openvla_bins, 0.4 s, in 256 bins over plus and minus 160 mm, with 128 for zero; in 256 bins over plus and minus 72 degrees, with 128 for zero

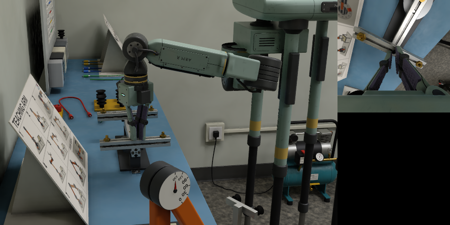R -91 59 1368, -1 95 32, 79 -19 58, 8. Base. Camera 1452, 1 -95 -32

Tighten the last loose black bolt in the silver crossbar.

124 128 127 127 210 156 0 128 128 128
